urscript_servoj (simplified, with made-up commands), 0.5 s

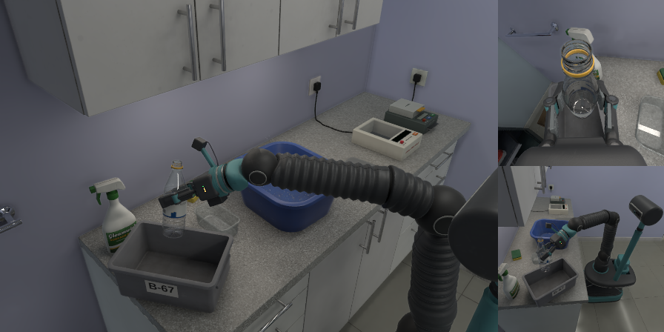R joints -38 2 83 -5 33 23, 572 384 211, 73 51 -46, 43 -86 -26, 49. Torso joints 147. Camera -82 766 760, 61 -59 -53, -70 -72 0
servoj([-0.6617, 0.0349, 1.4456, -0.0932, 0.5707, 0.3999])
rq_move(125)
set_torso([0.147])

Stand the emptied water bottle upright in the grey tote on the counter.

servoj([-0.7480, 0.1526, 1.3856, -0.2971, 0.5740, 0.4888])
rq_move(135)
